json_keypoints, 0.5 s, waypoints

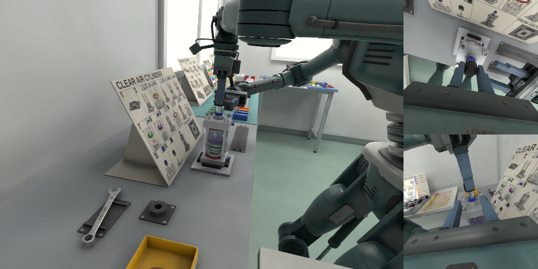R 440 -126 967, 12 99 -1, 99 -12 0, 40. L 448 -65 994, 1 1 -100, 6 -100 -1, 27. Base. Camera 376 608 1143, 16 -92 -37, -98 -20 7
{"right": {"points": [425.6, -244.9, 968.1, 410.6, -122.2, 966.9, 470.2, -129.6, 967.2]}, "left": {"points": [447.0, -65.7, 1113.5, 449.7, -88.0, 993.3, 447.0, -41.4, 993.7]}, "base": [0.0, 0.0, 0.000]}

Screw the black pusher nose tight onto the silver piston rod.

{"right": {"points": [417.2, -312.3, 968.0, 401.9, -189.5, 967.1, 461.5, -196.8, 967.4]}, "left": {"points": [447.0, -65.7, 1106.5, 448.9, -74.7, 986.4, 447.8, -54.7, 986.6]}}
